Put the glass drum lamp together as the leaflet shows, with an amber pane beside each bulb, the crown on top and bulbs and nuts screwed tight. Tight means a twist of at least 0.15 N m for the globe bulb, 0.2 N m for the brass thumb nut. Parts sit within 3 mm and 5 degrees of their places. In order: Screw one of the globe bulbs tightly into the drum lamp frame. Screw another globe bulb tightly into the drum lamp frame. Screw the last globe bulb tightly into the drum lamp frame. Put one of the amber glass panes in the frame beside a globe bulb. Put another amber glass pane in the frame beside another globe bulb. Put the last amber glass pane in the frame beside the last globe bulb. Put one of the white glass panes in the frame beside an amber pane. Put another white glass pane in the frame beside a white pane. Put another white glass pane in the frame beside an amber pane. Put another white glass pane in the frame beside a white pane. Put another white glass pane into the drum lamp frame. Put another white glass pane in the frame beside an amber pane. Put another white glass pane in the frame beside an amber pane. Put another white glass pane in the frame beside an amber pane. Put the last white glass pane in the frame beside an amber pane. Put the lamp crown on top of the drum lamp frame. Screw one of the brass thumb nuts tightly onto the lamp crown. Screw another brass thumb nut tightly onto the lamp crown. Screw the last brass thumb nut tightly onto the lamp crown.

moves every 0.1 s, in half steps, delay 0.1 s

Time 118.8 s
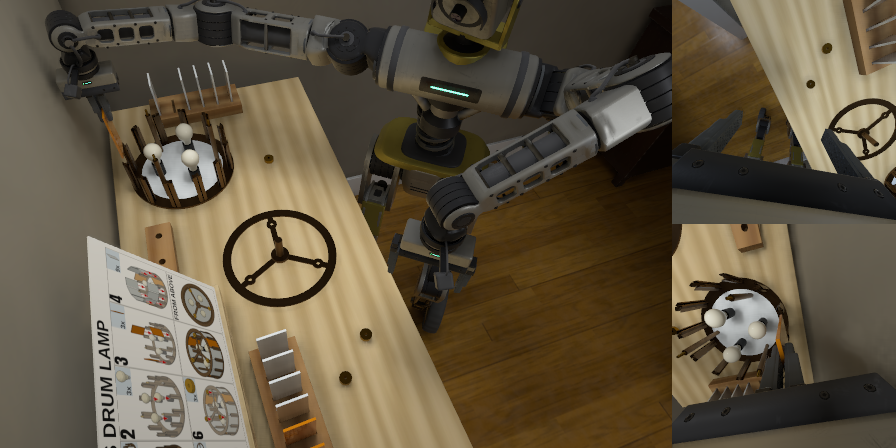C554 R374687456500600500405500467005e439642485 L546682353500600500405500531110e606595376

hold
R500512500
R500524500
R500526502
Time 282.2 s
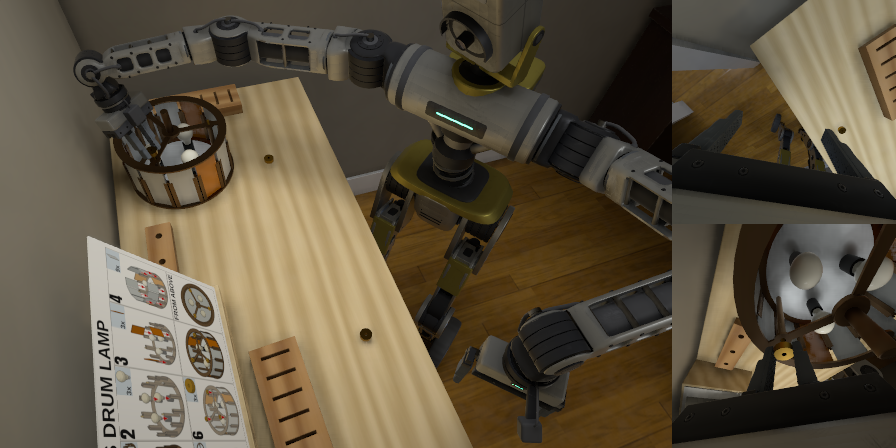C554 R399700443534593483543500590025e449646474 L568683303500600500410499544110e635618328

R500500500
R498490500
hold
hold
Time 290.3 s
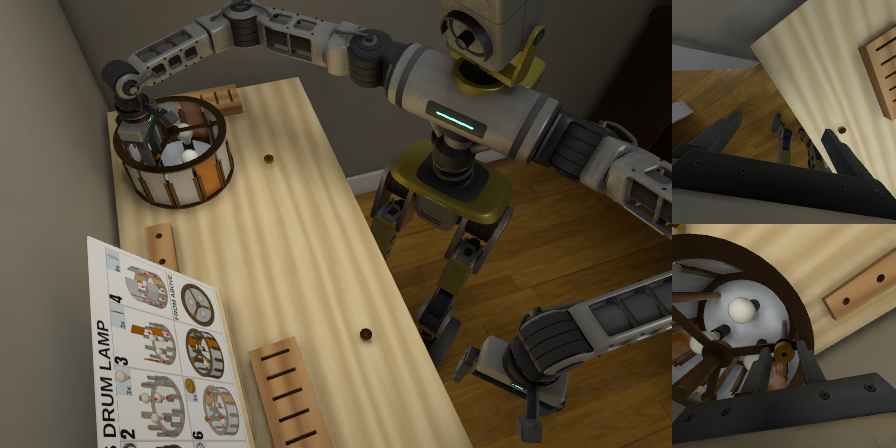C554 R399704443500600501502501400036e454644489 L568683303500600500410499544110e635618328

R502500500500388500500
R500500498500390500500
R500500500500390500500
R500500500500388500500
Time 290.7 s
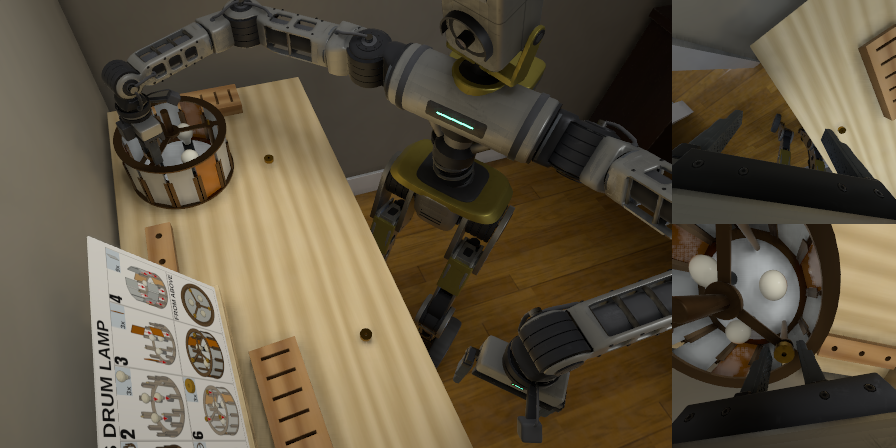C554 R399704443500600500575500434036e454644489 L568683303500600500410499544110e635618328

R500500500500388500500
R500500500500390500500
R500500500500390500500
R500500500500390500500
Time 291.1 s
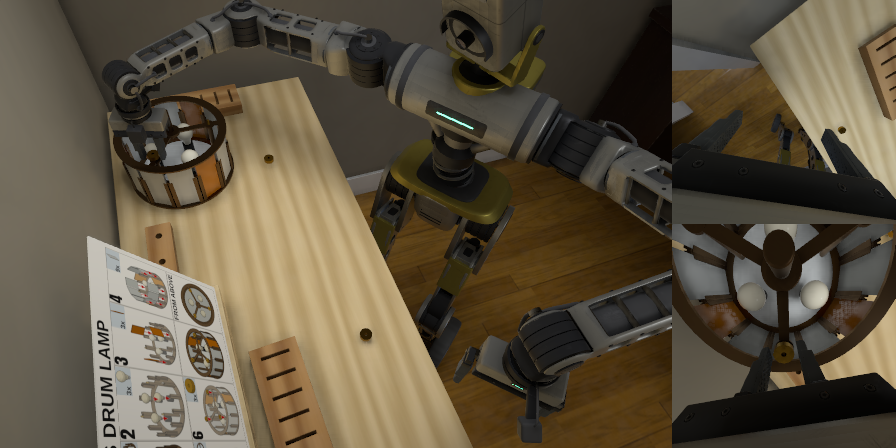C554 R399704443500600500599500511036e454644489 L568683303500600500410499544110e635618328

R500500500500390500500
R500500500500388500500
R500500502502388500500
R500500502502390500500
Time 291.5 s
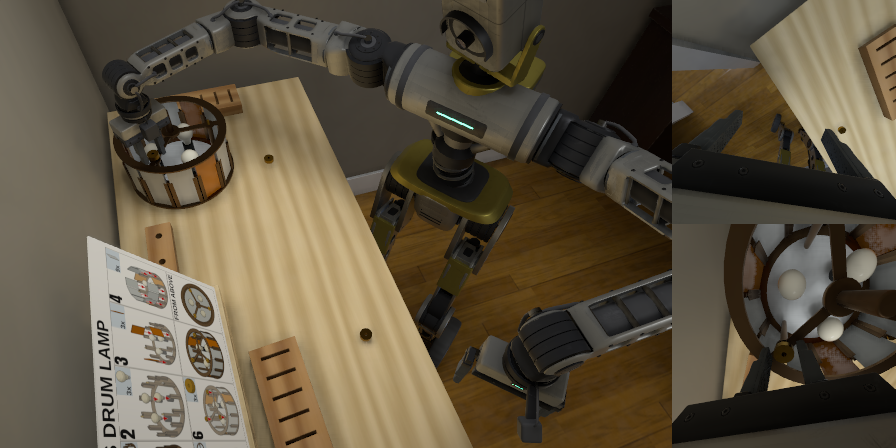C554 R399704443500600500559500581036e454645489 L568683303500600500410499544110e635618328

R500500500500390500500
R500500498500396500500
R500500500500434500500
R500500500500476500465
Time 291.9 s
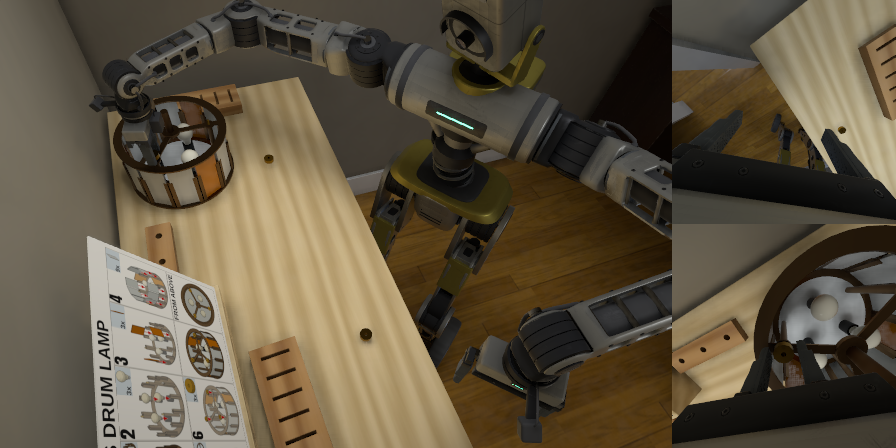C554 R399704443499600500486500599036e454645490 L568683303500600500410499544110e635618328

R498500500500496500500
hold
hold
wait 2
R500500500500544500500
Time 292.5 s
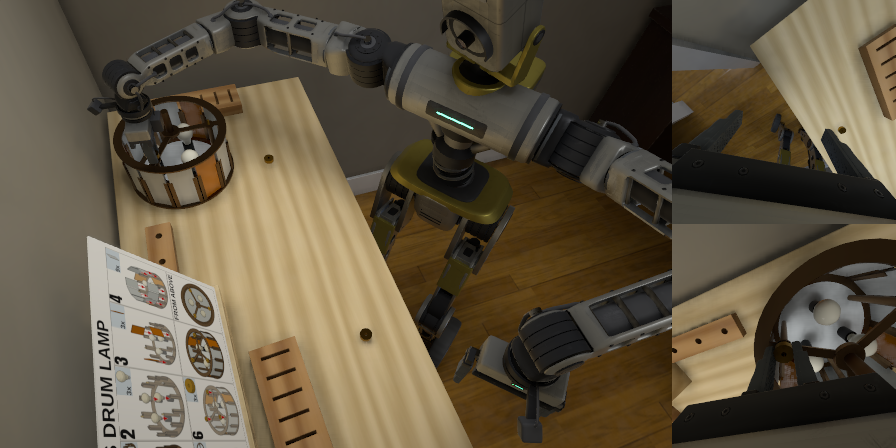C554 R399704443499600500481500598025e454645489 L568683303500600500410499544110e635618328

R500500500500588500500
R500502500500604500500
R498502500500604500500
R498502500500606500500
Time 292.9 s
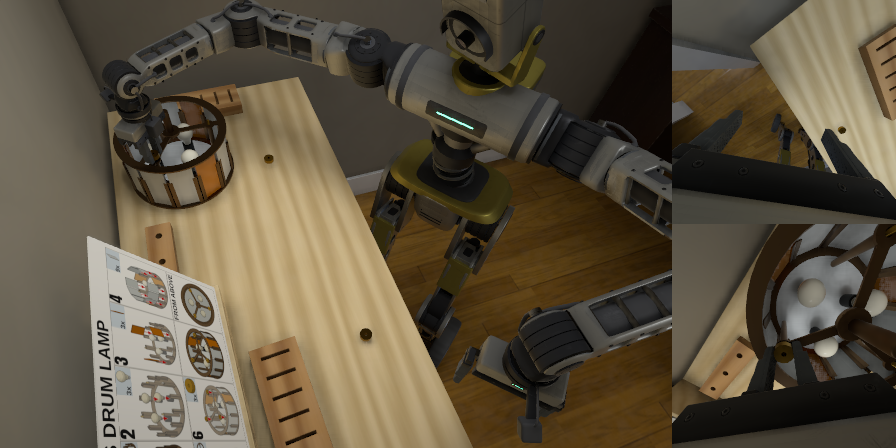C554 R399704443499600500541500591025e454645489 L568683303500600500410499544110e635618328

R500502500500606500500
R500502500500604500500
R500502500500604500500
R500502502500606500500
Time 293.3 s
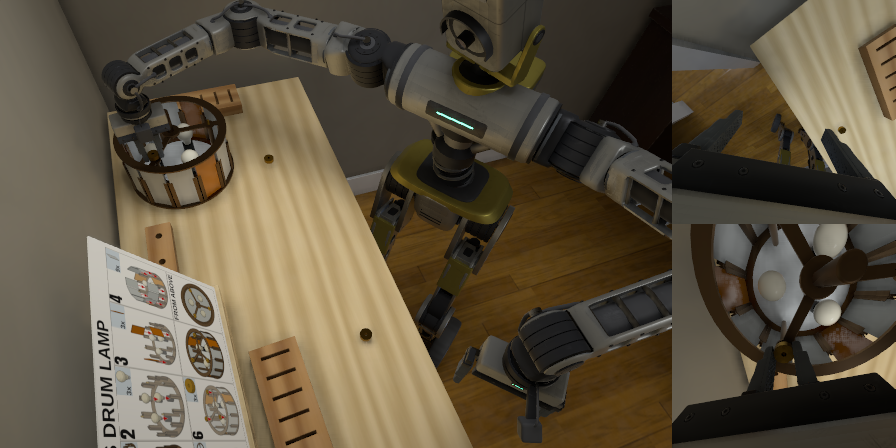C554 R399704443500600501593500536025e454645489 L568683303500600500410499544110e635618328

R500502502500606500500
R500502502500604500500
R500502500500604502500
R500502500500606502500
